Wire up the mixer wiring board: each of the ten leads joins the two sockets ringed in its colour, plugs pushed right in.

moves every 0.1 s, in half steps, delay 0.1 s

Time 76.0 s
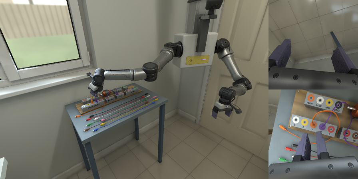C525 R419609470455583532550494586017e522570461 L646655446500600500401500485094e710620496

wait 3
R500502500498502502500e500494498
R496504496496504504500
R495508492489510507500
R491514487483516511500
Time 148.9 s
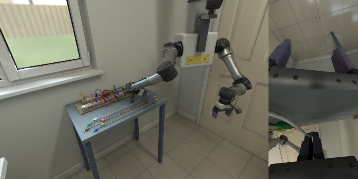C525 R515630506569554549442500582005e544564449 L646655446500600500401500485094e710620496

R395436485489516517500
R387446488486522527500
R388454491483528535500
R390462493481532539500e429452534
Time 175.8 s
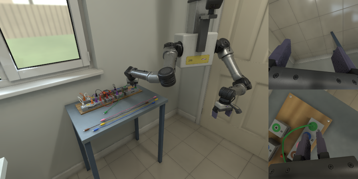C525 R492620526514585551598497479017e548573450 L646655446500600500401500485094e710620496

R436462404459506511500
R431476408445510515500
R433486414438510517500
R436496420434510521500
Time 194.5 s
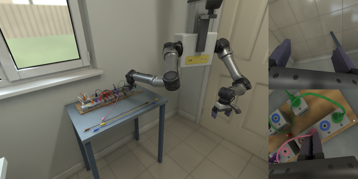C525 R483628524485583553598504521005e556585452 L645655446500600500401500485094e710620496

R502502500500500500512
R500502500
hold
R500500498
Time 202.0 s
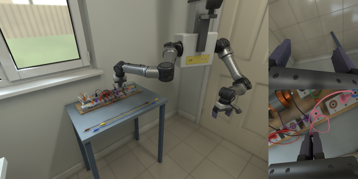C525 R464612503478589539588502547005e547572450 L646655446500600500401500485094e710620496

R500546552523460512500
R498546542511476507500
R498540526
R497524510
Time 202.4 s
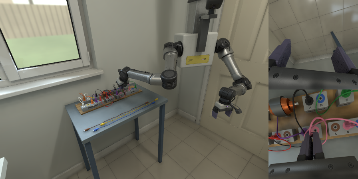C525 R464621511468585542581501559005e551583452 L646655446500600500401500485094e710620496

R498510502
hold
hold
hold
R500504500
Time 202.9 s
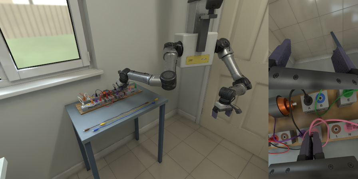C525 R464622511468585542581502559005e551584453 L646655446500600500401500485094e710620496

R500510500
R500514500
R500514500
R502514500
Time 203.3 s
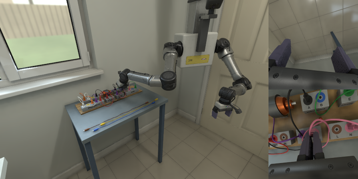C525 R464624511468585542581502559005e551585453 L646655446500600500401500485094e710620496

R502514500
R504516500
R504518500
R506522501500500500500
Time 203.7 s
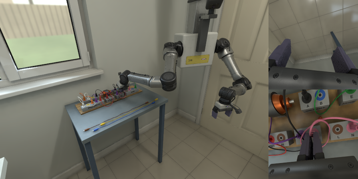C525 R464626511467585542581502559005e552587453 L646655446500600500401500485094e710620496

R508526501
R510526501
R510524501
hold
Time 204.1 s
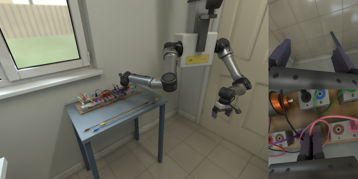C525 R464628511466583543581503559005e553588454 L646655446500600500401500485094e710620496

hold
R506512501498500498500
R502504500500500500512
R500502500
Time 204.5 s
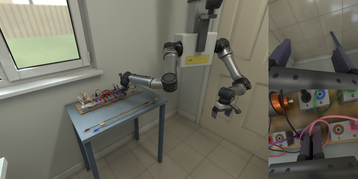C525 R464628511465583544581503559005e554589454 L646655446500600500401500485094e710620496

hold
hold
R500494498
R509478489
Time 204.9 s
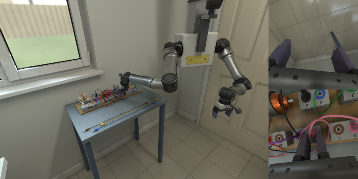C525 R464628511465583544581503559017e553588454 L646655446500600500401500485094e710620496

R520460476
R538446455496494498500
R553442442491488493500
R561452439481472482500
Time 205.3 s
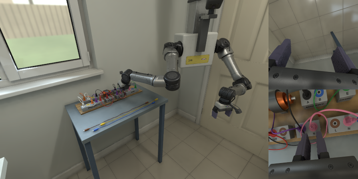C525 R470619504465584541579503561017e561580449 L646655446500600500401500485094e710620496

R561466445472458472500
R554480452469450463500
R548488460471448459500
R543494467475446458500
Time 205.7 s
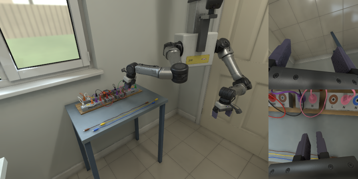C525 R482613493476596515558502581017e563564445 L646655446500600500401500485094e710620496

R543498471480446456500
R538502475484448452500
R536504477488448451500
R532506479492448451500
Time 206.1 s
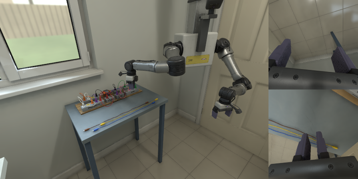C525 R491612487506600498524501597017e556556445 L646655446500600500401500485094e710620496

R532508479496448451500
R530510478502448450500
R528514480506448450500e478488504
R526516480512448453500e480486504
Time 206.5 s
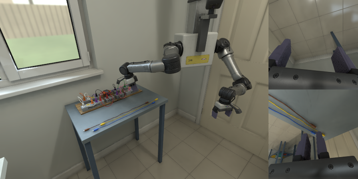C525 R497614483541591506485500599017e550554446 L646655446500600500401500485094e710620496

R526518478516448455500e494498501
R528522478520448456500e494504501
R530528478522448458500e502518500
R530536478523452464500e514542499
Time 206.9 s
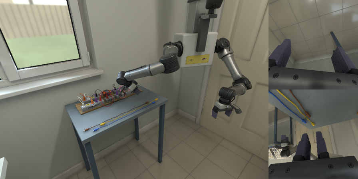C525 R503618478561571536449500586017e549555447 L646655446500600500401500485094e710620496

R532546481525458470500e528554498
R531550489516472481500
R524544498507490493500
R512526501
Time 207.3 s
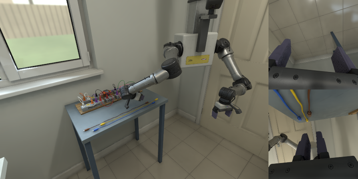C525 R509627475560553560429500570017e554564447 L646655446500600500401500485094e710620496

hold
hold
hold
R511510515500498500496
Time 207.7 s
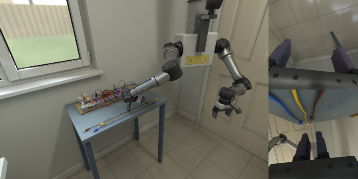C525 R510630475560553560429500571017e554565447 L646655446500600500401500485094e710620496

R522524528500494500500
R528532530500494500500
R524534526500496500500
R513528515
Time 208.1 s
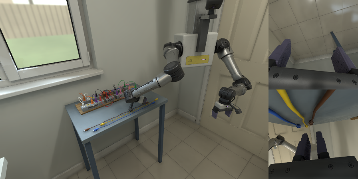C525 R515635480558553562427500569014e558569447 L646655446500600500401500485094e710620496

R503524506
R500518502
R500512500
hold
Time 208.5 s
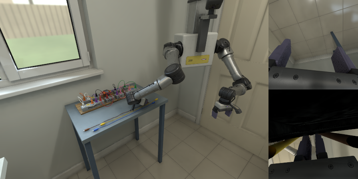C525 R515639482558553562427500568013e558572447 L646655446500600500401500485094e710620496

hold
R500504500500500500487
hold
hold
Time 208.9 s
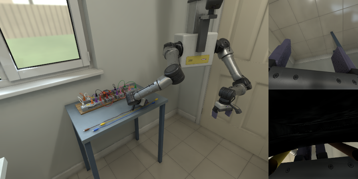C525 R515639482558552562427500568013e558572447 L646655446500600500401500485094e710620496

hold
hold
hold
hold
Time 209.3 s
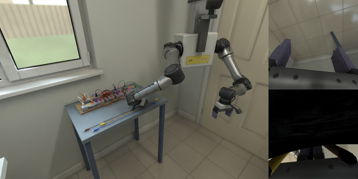C525 R516639481558552562427501568005e558572447 L646655446500600500401500485094e710620496

hold
R494480501
R486456499500500504500
R476430498498504504500
R468416497494512505500e478436494
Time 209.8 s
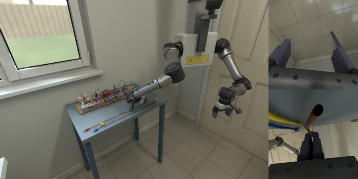C525 R513631481558554561427500569004e557567446 L646655446500600500401500485094e710620496

R468420493487528515500e472422496
R473432490480544526500
R477450486479552532500
R475460484481554535500
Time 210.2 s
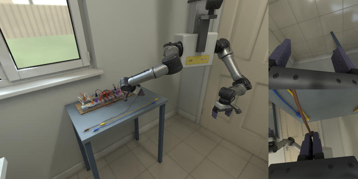C525 R507616479560573533454499589004e552551446 L646655446500600500401500485094e710620496

R471468486485554537500
R465472489489554539500
R460478497493554540500
R458482502497552540500
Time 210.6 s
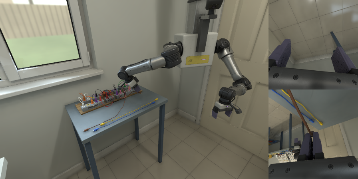C525 R500611477547588508487498599004e551544447 L646655446500600500401500485094e710620496

R455486510503552540500
R452488516507554541500
R452492526511554539500
R453494534515554537500
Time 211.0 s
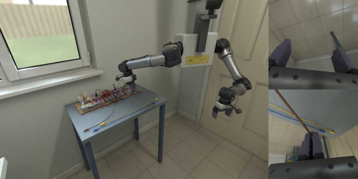C525 R490608480521598498526496596004e552545446 L646655446500600500401500485094e710620496

R456496542519554536500e508528497
R460498549521554534500e508532497
R463500557525552532500
R469504562528552528500
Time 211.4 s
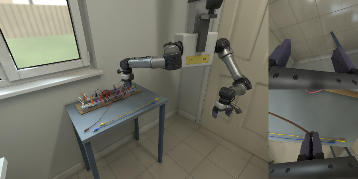C525 R482608491497600510562494578004e553552446 L646655446500600500401500485094e710620496

R476508568530554527500
R482512571532554523500
R488518573535554519500
R494524576535552515500
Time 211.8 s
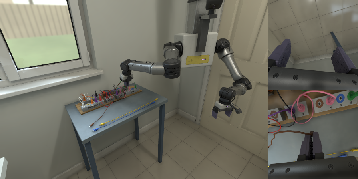C525 R477610505489593535588493547004e552566447 L646655446500600500401500485094e710620496

R496534574533544511500
R494544566526534506500
R492546546514520503500
R494542526
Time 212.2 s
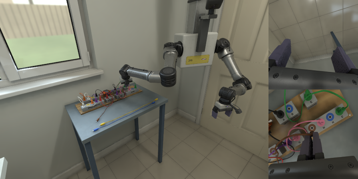C525 R476618519496585553597492521004e548579451 L646655446500600500401500485094e710620496

R495526508500502500500
hold
R500500498
R500500500
hold
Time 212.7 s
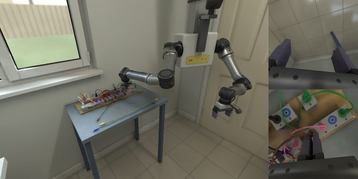C525 R476622520496585553598492520004e547581452 L646655446500600500401500485094e710620496

R500506500
R498510498
R498514498
R500514500
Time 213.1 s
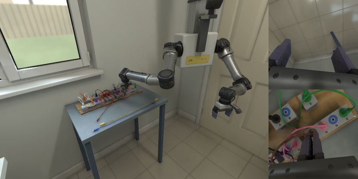C525 R475624519496585553598492520004e547582453 L646655446500600500401500485094e710620496

R502514500
R502514500
R502514498
R504516498
